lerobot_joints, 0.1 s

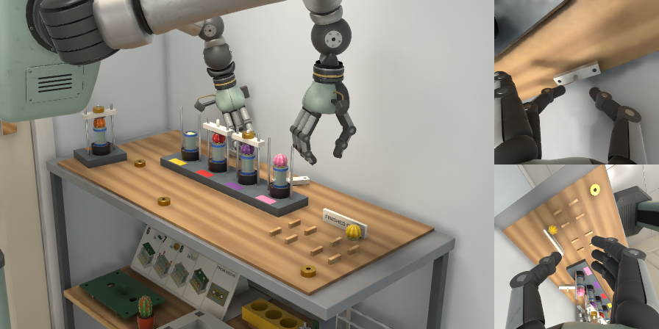R joints 109 32 -119 95 -71 16 -18, 559 -207 1058, -3 0 -100, -98 20 3, 47, tips 0 -33 145, 23 31 147, 0 32 147, -23 31 147. L joints 84 40 -110 65 -51 6 9, 678 326 909, 22 -12 -97, 34 94 -4, 37, tips 0 30 145, 23 -99 132, 0 -25 146, -23 -102 129. Torso joints 850. Base. Camera -301 -1345 1578, 48 80 -36, 86 -51 1
{"right_j1.pos": 109.4, "right_j2.pos": 32.5, "right_j3.pos": -119.4, "right_j4.pos": 94.5, "right_j5.pos": -70.8, "right_j6.pos": 16.1, "right_j7.pos": -18.0, "right_grip.pos": 38, "right_thumb_x.pos": 0.0, "right_thumb_y.pos": -33.5, "right_thumb_z.pos": 144.8, "right_index_x.pos": 23.0, "right_index_y.pos": 31.2, "right_index_z.pos": 146.8, "right_middle_x.pos": 0.0, "right_middle_y.pos": 31.6, "right_middle_z.pos": 146.7, "right_ring_x.pos": -23.0, "right_ring_y.pos": 31.1, "right_ring_z.pos": 146.7, "left_j1.pos": 83.9, "left_j2.pos": 39.8, "left_j3.pos": -110.4, "left_j4.pos": 65.0, "left_j5.pos": -51.0, "left_j6.pos": 5.6, "left_j7.pos": 8.9, "left_grip.pos": 30, "left_thumb_x.pos": 0.0, "left_thumb_y.pos": 29.7, "left_thumb_z.pos": 144.6, "left_index_x.pos": 23.0, "left_index_y.pos": -99.0, "left_index_z.pos": 132.3, "left_middle_x.pos": 0.0, "left_middle_y.pos": -25.4, "left_middle_z.pos": 145.8, "left_ring_x.pos": -23.0, "left_ring_y.pos": -102.3, "left_ring_z.pos": 128.7, "t1.pos": 850.1, "forward.pos": 0.0, "left.pos": 0.0, "turn_left.pos": 0.0}

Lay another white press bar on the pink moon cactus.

{"right_j1.pos": 109.6, "right_j2.pos": 32.5, "right_j3.pos": -119.3, "right_j4.pos": 94.5, "right_j5.pos": -70.9, "right_j6.pos": 16.3, "right_j7.pos": -18.0, "right_grip.pos": 37, "right_thumb_x.pos": 0.0, "right_thumb_y.pos": -33.1, "right_thumb_z.pos": 144.8, "right_index_x.pos": 23.0, "right_index_y.pos": 30.8, "right_index_z.pos": 146.6, "right_middle_x.pos": 0.0, "right_middle_y.pos": 31.4, "right_middle_z.pos": 146.2, "right_ring_x.pos": -23.0, "right_ring_y.pos": 31.5, "right_ring_z.pos": 146.7, "left_j1.pos": 85.1, "left_j2.pos": 39.2, "left_j3.pos": -113.5, "left_j4.pos": 65.3, "left_j5.pos": -49.2, "left_j6.pos": 7.2, "left_j7.pos": 9.0, "left_grip.pos": 26, "left_thumb_x.pos": 0.0, "left_thumb_y.pos": 26.6, "left_thumb_z.pos": 144.6, "left_index_x.pos": 23.0, "left_index_y.pos": -101.7, "left_index_z.pos": 129.6, "left_middle_x.pos": 0.0, "left_middle_y.pos": -22.3, "left_middle_z.pos": 146.2, "left_ring_x.pos": -23.0, "left_ring_y.pos": -102.5, "left_ring_z.pos": 129.2, "t1.pos": 848.6, "forward.pos": 0.1, "left.pos": 0.0, "turn_left.pos": 0.0}
